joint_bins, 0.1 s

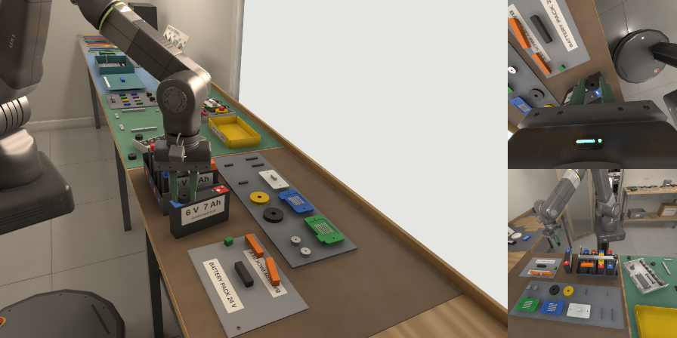R joints 53 39 85 0 57 -110, 314 -441 1001, 1 1 -100, -84 54 0, 26. Torso joints 519. Base. Camera -27 -1010 1433, 60 64 -48, 75 -66 8

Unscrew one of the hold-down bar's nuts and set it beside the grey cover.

134 133 126 129 124 155 0 128 128 128 128
